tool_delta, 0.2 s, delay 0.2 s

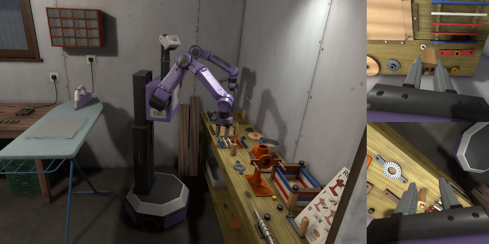R 246 600 1278, 0 100 0, -82 0 57, 44. L 403 541 1903, 0 100 0, 7 0 100, 26. Base. Camera 760, 1 38 93, 100 -4 0

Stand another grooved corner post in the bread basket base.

L501491499500500543475
